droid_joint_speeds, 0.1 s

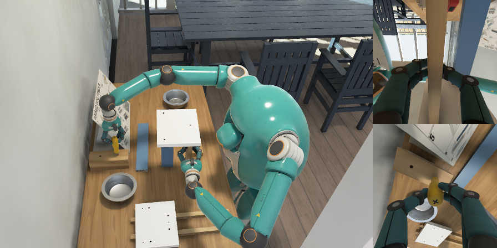R joints 99 39 -89 45 -76 83 3, 631 -215 174, -1 -1 -100, -93 -36 1, 18, tips 0 -18 144, 12 14 145, -12 19 146. L joints 53 57 -64 117 -19 31 -13, 312 -37 232, -19 -98 -2, 98 -19 3, 11, tips 0 14 145, 12 -14 146, -12 -14 146. Torso joints 474. Base. Camera 619 884 1283, -22 -70 -68, -96 27 4

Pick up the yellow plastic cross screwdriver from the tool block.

[0.03, 0.02, 0.01, 0.01, 0.01, 0.03, 0.00, 0.98, 0.000, 0.000, 0.000, 0.000, 0.000, 0.000, 0.000, 0.000, 0.000, 0.00, 0.00, 0.00, 0.00, 0.00, 0.00, 0.00, 1.00, 0.000, 0.000, 0.000, 0.000, 0.000, 0.000, 0.000, 0.000, 0.000, 0.000, 0.000, 0.000, 0.00]
